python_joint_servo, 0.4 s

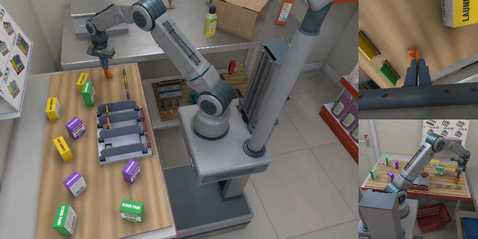R joints 44 44 -6 80 5 56 -116, 468 -445 78, 0 0 -100, 91 -41 0, 3. Torso joints 531. Base. Camera 379 640 918, -18 -62 -77, -97 23 4
arm.servo_j([0.765, 0.774, -0.103, 1.398, 0.089, 0.971, -2.033])
arm.gripper.move(0.003)
torso.move(0.531)
base.move(0.000, 0.000, 0.000)

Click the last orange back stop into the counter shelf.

arm.servo_j([0.680, 0.639, -0.157, 1.473, 0.110, 1.033, -1.794])
arm.gripper.move(0.000)
